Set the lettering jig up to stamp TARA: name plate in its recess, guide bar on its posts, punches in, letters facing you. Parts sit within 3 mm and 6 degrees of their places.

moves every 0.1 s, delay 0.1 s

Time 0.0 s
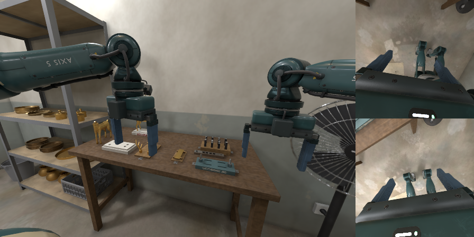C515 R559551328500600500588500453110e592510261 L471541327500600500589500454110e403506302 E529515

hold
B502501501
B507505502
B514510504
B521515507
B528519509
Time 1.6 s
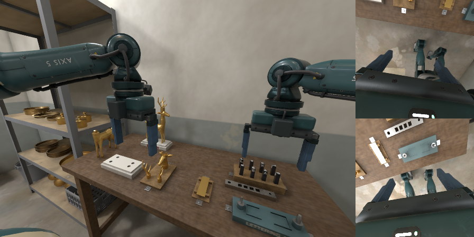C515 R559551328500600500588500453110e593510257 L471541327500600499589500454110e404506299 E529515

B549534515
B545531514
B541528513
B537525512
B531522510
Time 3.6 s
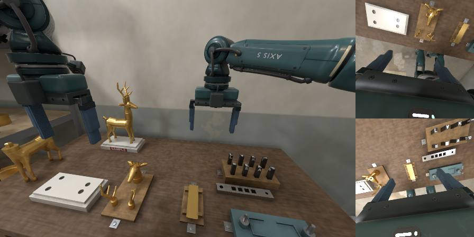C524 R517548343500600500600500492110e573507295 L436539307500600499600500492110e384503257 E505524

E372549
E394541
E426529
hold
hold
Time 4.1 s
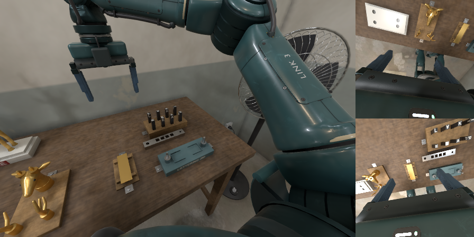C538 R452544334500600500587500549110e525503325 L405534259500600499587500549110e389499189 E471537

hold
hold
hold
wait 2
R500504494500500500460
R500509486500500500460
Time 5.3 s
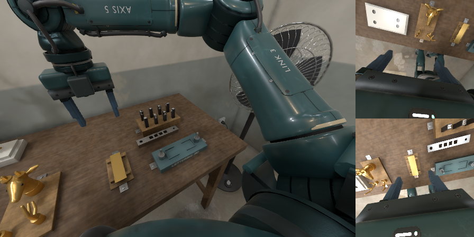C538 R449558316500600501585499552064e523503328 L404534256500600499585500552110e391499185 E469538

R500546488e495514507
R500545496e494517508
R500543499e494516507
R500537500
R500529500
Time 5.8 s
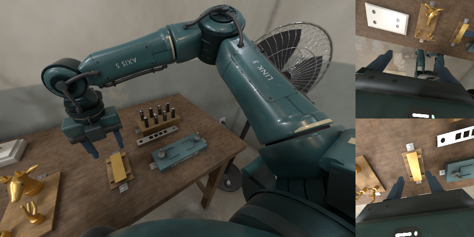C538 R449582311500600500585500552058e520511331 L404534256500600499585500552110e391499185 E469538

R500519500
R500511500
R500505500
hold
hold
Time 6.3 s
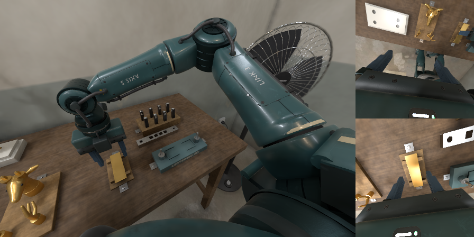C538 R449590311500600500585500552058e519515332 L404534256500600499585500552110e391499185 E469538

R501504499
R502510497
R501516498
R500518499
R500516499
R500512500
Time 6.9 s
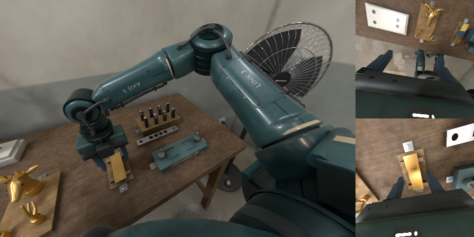C538 R449595310500600500585500552058e517518333 L404534256500600499585500552110e391499185 E469538

hold
R500502500
hold
hold
R500500500499500500460
R500500500499500500460
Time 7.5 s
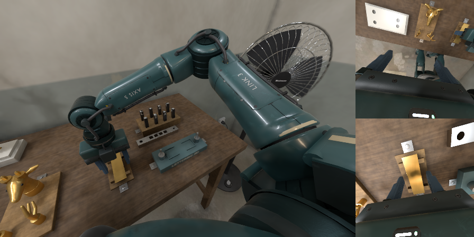C538 R449599310500600500585500552058e517519333 L404534256500600499585500552110e391499185 E469538

R500500500500500500460
R500499500500500500460
R500499500500500500460
hold
R500499500
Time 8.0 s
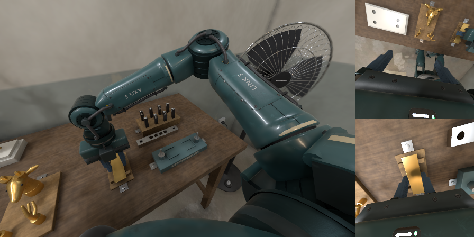C538 R449599310500600499585500552033e517520334 L404534256500600499585500552110e391499185 E469538

R500492500500504500500
R501483500500509500500
R504470501500520500500e509478494
R510460503500531500500
R522462507500539499500
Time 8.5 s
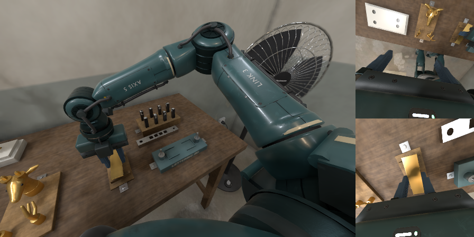C538 R450592310500600499593500538033e519515332 L404534256500600499585500552110e391499185 E469538

R535473512500542499500
R547485516500544500500e549480499
R555495518500545500500e556484498
R558499519499545499500e559491496
R558500519499543499500e559496494
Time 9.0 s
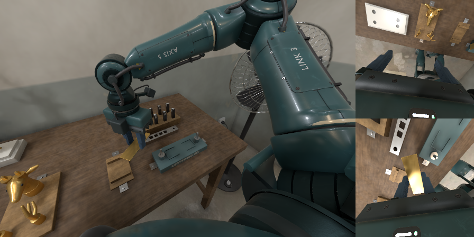C538 R471579317499600500591501459033e543502331 L404534256500600499585500552110e391499185 E469538

R556501518500536499500e558504493
R550503516500526499500e554518498
R537509512500514499500e541527503
R525516509500506499500e526526505
R513522505e510522507
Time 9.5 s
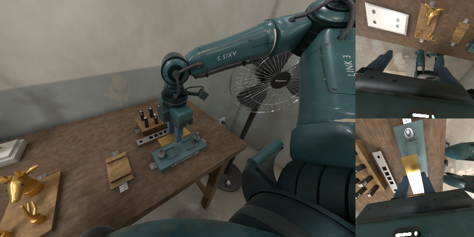C538 R499581326499600499554500416033e572508329 L404534256500600499585500552110e390499185 E469538

R504525502e501521510
R500521500e498516508
R500513500
R500505500
hold
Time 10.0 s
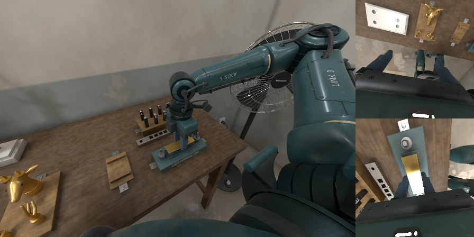C538 R502592327500600499553500415033e575518333 L404534256500600499585500552110e391499185 E469538

hold
R501503500
R501506501500501500500
R501508501
R500509500
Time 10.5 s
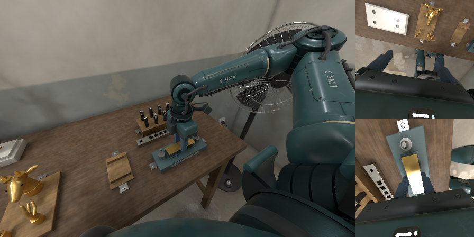C538 R502594328500600499552500414033e575518333 L404534256500600499585500552110e391499185 E469538

R500508499
R500506500
R500503500
R500501500
hold
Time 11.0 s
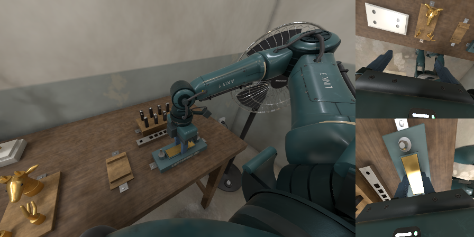C538 R502597327499600499552500414033e574520334 L404534256500600499585500552110e391499185 E469538

hold
R500500500500500500510
R500500500500500500506
hold
hold
R500496500
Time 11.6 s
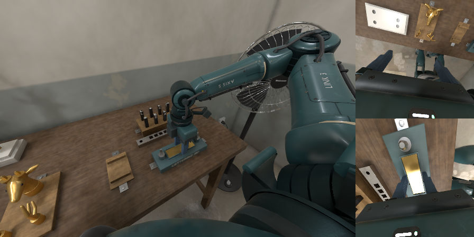C538 R502597327499600499552500414039e574520334 L404534256500600499585500552110e391499185 E469538

R500489501501500500500
R496484504502500501500
R488484509503500501500
R478489519504500501500
R468494528504499502500e472492507
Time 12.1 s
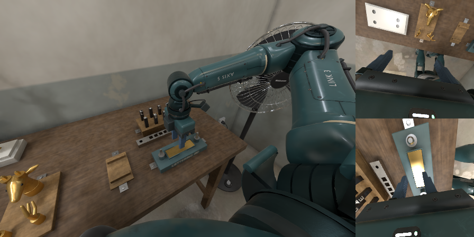C538 R498591331498600503552504415039e573518334 L404534256500600499585500552110e391499185 E469538

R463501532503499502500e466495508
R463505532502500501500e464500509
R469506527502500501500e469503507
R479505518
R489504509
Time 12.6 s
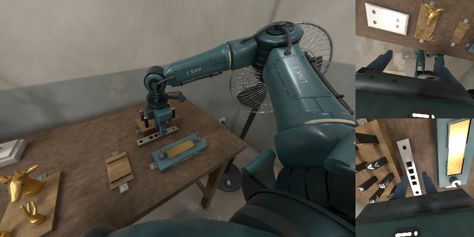C538 R480592346496600507552508415039e556516338 L404534256500600499585500552110e391499185 E469538

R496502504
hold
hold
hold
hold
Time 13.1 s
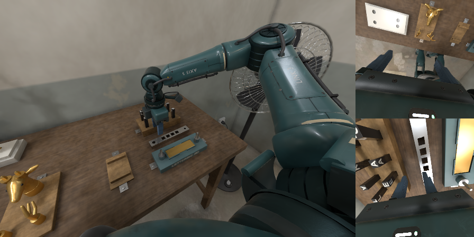C538 R479593348496600508552509415039e553517338 L404534256500600499585500552110e391499185 E469538

hold
hold
R506500501
R514500503499500499500
R527500506497499498500
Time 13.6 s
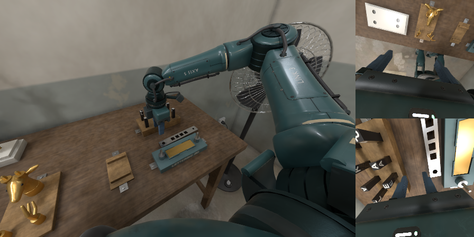C538 R481593348496600508552509415039e555517338 L404534256500600499585500552110e391499185 E469538

R540500509497498498500
R551500512497498498500
R556500513496498498500
R552501512497498498500e543519488
R545501511
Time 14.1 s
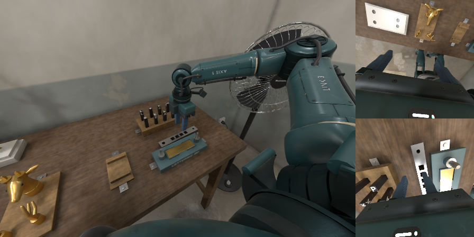C538 R505593354499600501555502417039e575522335 L404534256500600499585500552110e391499185 E469538

R531500508499500499500
R519500505
R508500502
hold
R500500500
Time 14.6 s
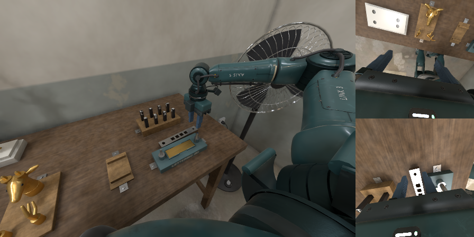C538 R518593357500600500556500417039e588528330 L404534256500600499585500552110e391499185 E469538

hold
R500501500
R500507500
R500513500
R500516500
R500517500
R499515500e501510502
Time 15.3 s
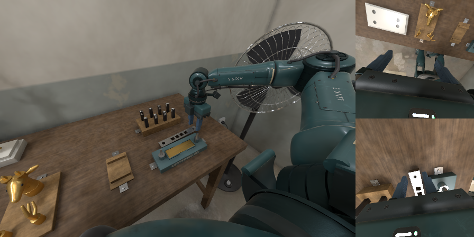C538 R518598357500600500556500417039e587530331 L404534256500600499585500552110e391499185 E469538

R500511501
R499505503
R496502503
R493500500
R491500497500499500500
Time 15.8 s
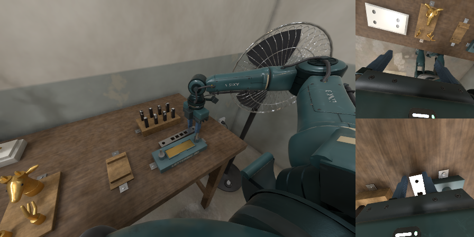C538 R517603358500600500556500417039e586532332 L404534256500600499585500552110e391499185 E469538

R487500493
R482500490500499500500
R479500487500499500500
R478500486500498500500
R478500487
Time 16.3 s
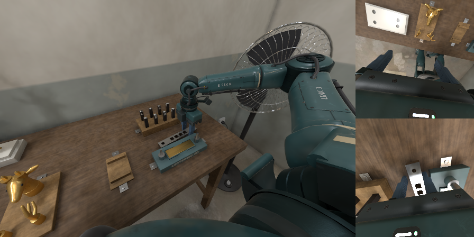C538 R509603354500600500557500418039e580531335 L404534256500600499585500552110e391499185 E469538

R480500489500499501500
R483500491500499501500
R488500493
R493500496
R498500499
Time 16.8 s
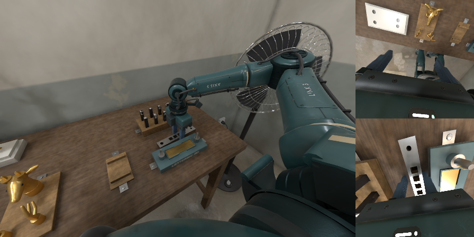C538 R499603348500600500559500419039e572530338 L404534256500600499585500552110e391499185 E469538

hold
hold
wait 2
R501500501
hold
hold
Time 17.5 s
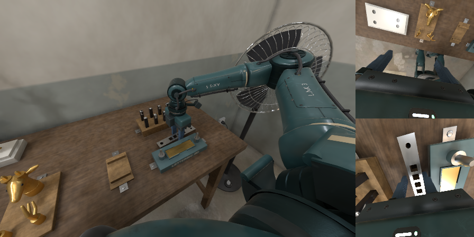C538 R499603347500600500559500419039e572530338 L404534256500600499585500552110e391499185 E469538

hold
R500500500500500500461
hold
hold
hold
hold
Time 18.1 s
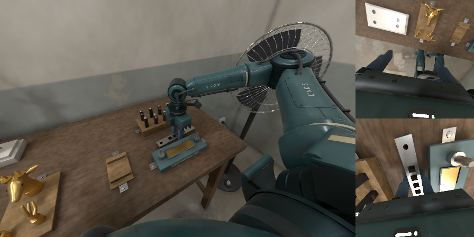C538 R499603347500600500559500419030e572530338 L404534256500600499585500552110e391499185 E469538

hold
R500496500e499495499
R500488500
R499474499
R499460498
R499452497500502500500
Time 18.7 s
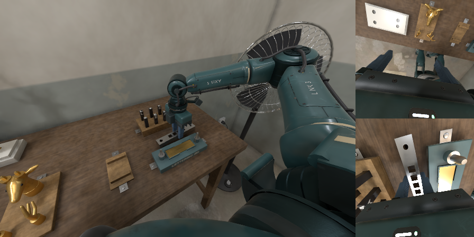C538 R499597347500600500559500419030e573527337 L404534256500600499585500552110e391499185 E469538

R499453496500505500500
R499464495500514500500e501484494
R499479494500527500500e500487495
R499490493500536500500e500491497
R499496492500542500500e500494498
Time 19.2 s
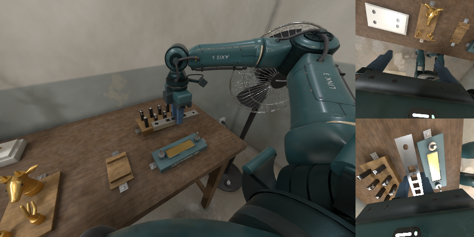C538 R499577345500600500539500408030e574519334 L404534256500600499585500552110e391499185 E469538

R499498492500545500500e500492497
R499498491500545500500e500493497
R499498490500545500500e500493497
R499498489500545500500e500491496
R499498490500545501500e498491496
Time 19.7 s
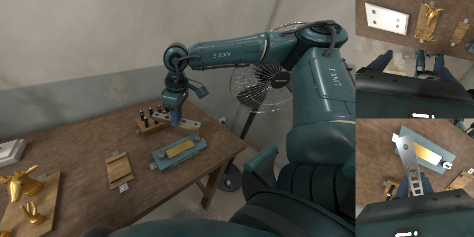C538 R498577340500600501457501410030e573516333 L404534256500600499585500552110e391499185 E469538

R499498490500546500500e499490496
R499498491500546500500e498490496
R499498492500545500500e498491496
R499498493500545500500e498491496
R500498495500545500500e498490495
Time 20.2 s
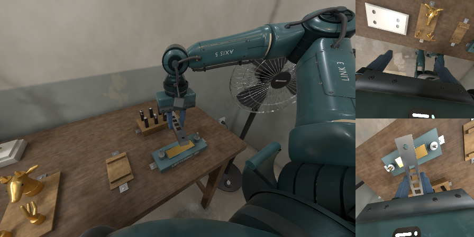C538 R498577335500600501403500476030e573511331 L404534256500600499585500552110e391499185 E469538

R500499495500545500500e500497498
R500501495500546500500e500502501
R500506497500544500500e498499500
R499512498500542501500e496497500
R499513498500534500500e496497500
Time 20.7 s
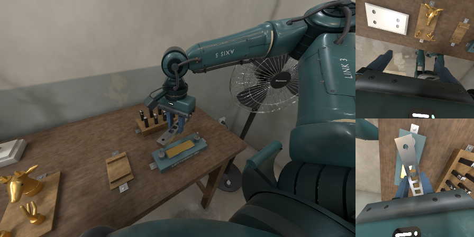C538 R498578333500600501414500552030e572509330 L404534256500600499585500552110e391499185 E469538

R500509499500523500500e497498500
R501503500500513500500e499499500
R500499499
hold
R500498500500500500500
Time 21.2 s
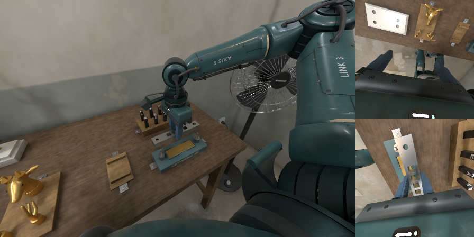C538 R498584332500600501448499585030e570508330 L404534256500600499585500552110e391499185 E469538

hold
R501498499
R502498497
R502498495
R503498495
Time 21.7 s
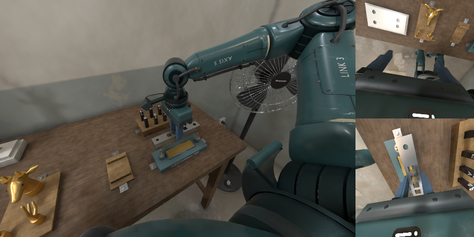C538 R498584332500600501448499585030e571508330 L404534256500600499585500552110e391499185 E469538

R503498495
R503498495499500499500
R503498494
R503499494
R503499495
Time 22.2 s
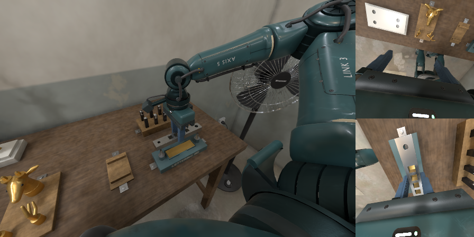C538 R500584329501600500448501585030e572508330 L404534256500600499585500552110e391499185 E469538

R502500496
R501501497
R501503498
R501504499
R501504499
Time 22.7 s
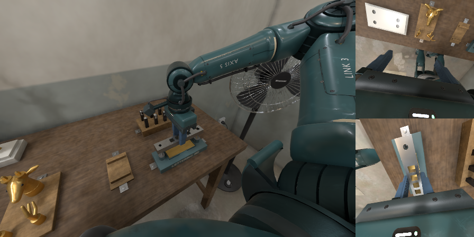C538 R501585327501600500448500585030e573509330 L404534256500600499585500552110e391499185 E469538

R500503499
R500503500
R500504500
R500504500
R500504500
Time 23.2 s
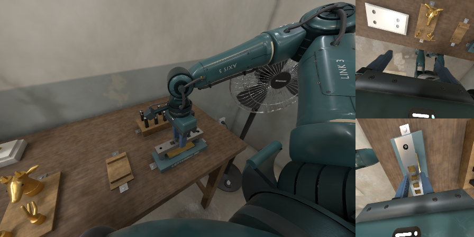C538 R501589327501600500448501585030e572510330 L404534256500600499585500552110e391499185 E469538

R500503500e499505502
R500503500e500507503
R500504500e500507503
R500503500e500505502
R500501500
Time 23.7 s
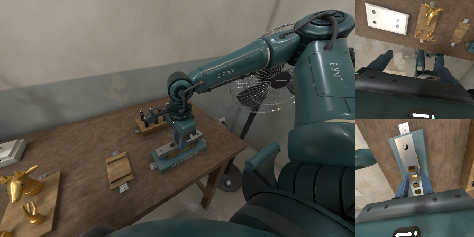C538 R501592327501600500448501585030e572512332 L404534256500600499585500552110e391499185 E469538

hold
hold
R500498500
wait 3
R500500500500500500510
R500500500500500500508
hold
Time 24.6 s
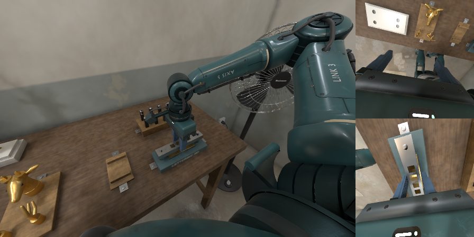C538 R501592327501600500448500585040e572513332 L404534256500600499585500552110e391499185 E469538

hold
R500499500
R500493500
R500485500
R498476503
R495472508
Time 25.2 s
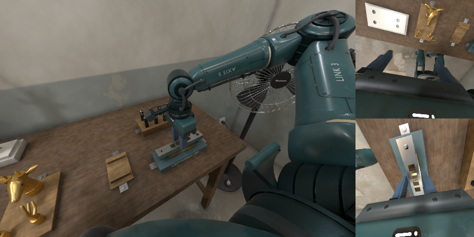C538 R501589327501600500448500585038e573512331 L404534256500600499585500552110e391499185 E469538

R488479518
R480490528500500500500
R473497538
R468499546501500500500e465500510
R465500549e460502510
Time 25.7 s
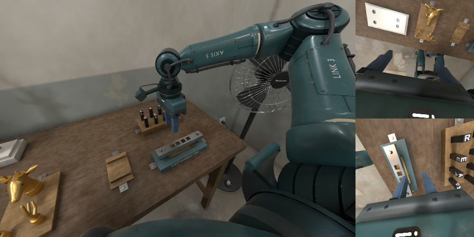C538 R494580337501600500448501585038e566510333 L404534256500600499585500552110e391499185 E469538

R464501551e457507510
R465501549e457510508
R467501546501500501500e458513506
R474500537e465512503
R481500527
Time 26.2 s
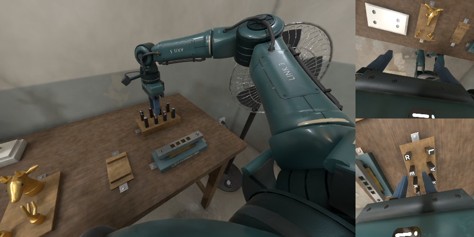C538 R473580365501600500448501585038e542514337 L404534256500600499585500552110e391499185 E469538

R489500516
R496501507
R499504502
R500509501
R500516500
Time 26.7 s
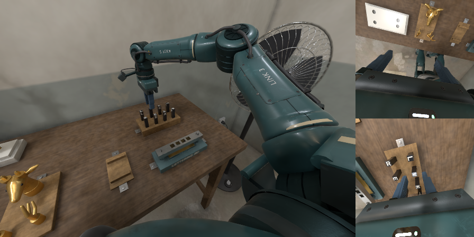C538 R468580373500600500448500585038e534518338 L404534256500600499585500552110e391499185 E469538

R500520500
R500518500
R500512500
R500505500
hold
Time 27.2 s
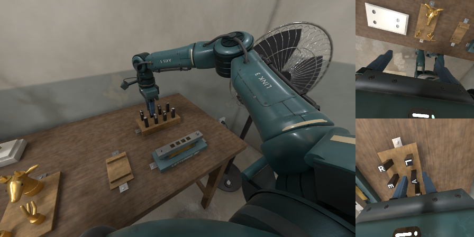C538 R468589373500600500448500585038e534521339 L404534256500600499585500552110e391499185 E469538

R500500500
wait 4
R499500500
hold
hold
hold
R500500500500500500462
hold
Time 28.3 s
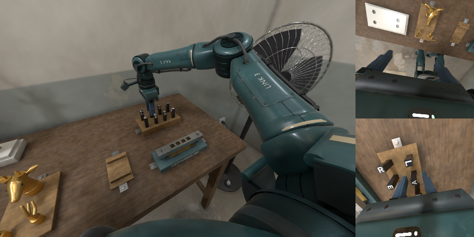C538 R467589373500600501448500585038e534521339 L404534256500600499585500552110e391499185 E469538

hold
hold
hold
R500500500
R500496500
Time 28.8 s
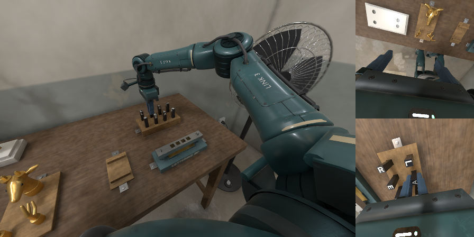C538 R467589373500600501448500585014e534521339 L404534256500600499585500552110e391499185 E469538

R500488500
R500475500500498500500
R500461500500494500500
R501457499500485500500
R503464497500474500500
